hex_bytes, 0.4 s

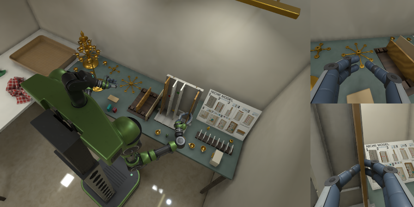R 334 1250 753, 60 -6 79, 80 0 -60, 3, tips 0 -11 145, 12 9 146, -12 9 146. L -253 1303 1074, 62 52 59, 69 -2 -72, 13, tips 0 15 146, 12 -14 146, -12 -14 146. Base. Camera 2276, 5 83 56, 100 -6 0

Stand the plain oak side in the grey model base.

7EE7E98A08017DE808FFF800800800800800800800800800800800800800800800E58800800800800800800800800800800800800
